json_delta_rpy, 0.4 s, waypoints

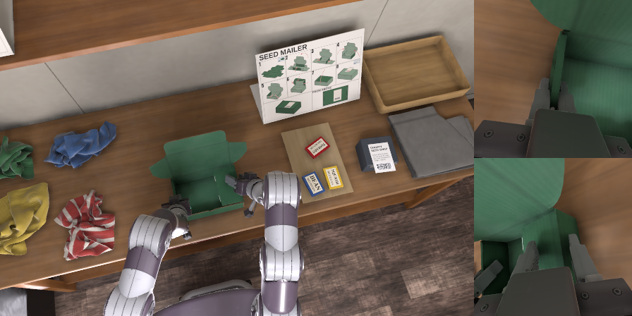R 523 -187 79, 62 39 -68, 2 -87 -48, 46. L 507 36 46, 61 1 -79, 1 -100 -1, 13. Base. Camera 95 -93 1390, 36 -9 -93, -24 -97 0

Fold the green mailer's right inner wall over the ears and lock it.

{"right": {"position": {"x": -0.7, "y": 1.8, "z": -26.1}, "rotation": {"roll": -20.5, "pitch": -1.6, "yaw": -0.4}, "grip": 0.35}, "left": {"position": {"x": 0.2, "y": -0.9, "z": 0.5}, "rotation": {"roll": -0.1, "pitch": 0.0, "yaw": -0.2}, "grip": 0.09}, "base": {"forward": 0.1, "left": -0.1, "turn_left": 0.0}}
